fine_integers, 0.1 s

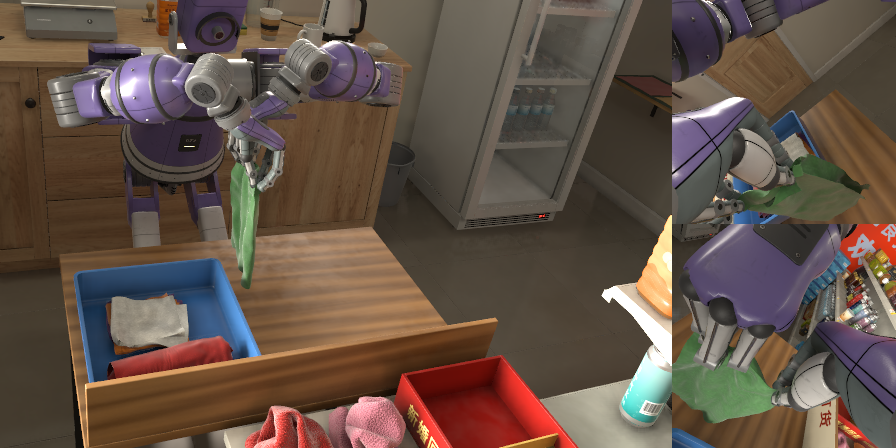R 557 2 300, 9 0 -100, 1 100 0, 0, tips 15 40 125, 19 53 126, 4 49 126, -13 47 122. L 466 6 301, 10 -1 -99, 1 100 0, 0, tips 12 -37 125, 17 -50 125, 4 -52 126, -12 -47 122. Base. Camera 1634 -404 927, -75 41 -52, 39 91 16
55674,217,29994,187,30536,-18,0,1496,3952,12536,1948,5250,12619,418,4896,12621,-1285,4668,12190,46582,551,30068,207,30368,-69,0,1178,-3670,12542,1702,-5046,12536,418,-5189,12604,-1237,-4720,12169,0,0,0

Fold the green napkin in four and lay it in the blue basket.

55453,271,28738,170,30553,9,0,1723,6321,11563,1946,3800,12075,480,4104,12214,-1280,4743,12112,46417,578,28819,206,30385,-61,0,1723,-6298,11505,1924,-3645,11968,474,-4355,12194,-1237,-4711,12167,-2,10,0
